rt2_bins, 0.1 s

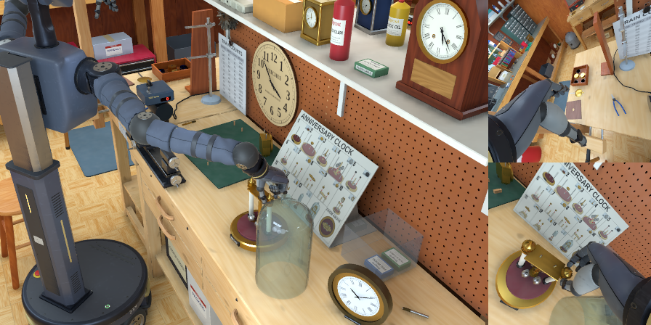R 36 -852 176, 1 0 -100, 90 -43 0, 15, tips 15 26 125, 15 69 126, 6 43 74, -10 40 66, -21 39 60. L 541 174 456, 0 0 -100, -100 0 0, 96, tips 15 12 123, 21 -106 124, 4 -106 125, -13 -107 122, -28 -104 102. Base. Camera -1114 -1381 1111, 74 40 -54, 48 -88 0

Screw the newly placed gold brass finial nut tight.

0 128 128 128 128 128 128 232 128 130 128 128 125 128 128 128 128 128 128 128 128 128 128 128 128 128 128 128 128 0 128 128 128 128 128 128 128 128 128 128 128 128 128 128 128 128 128 128
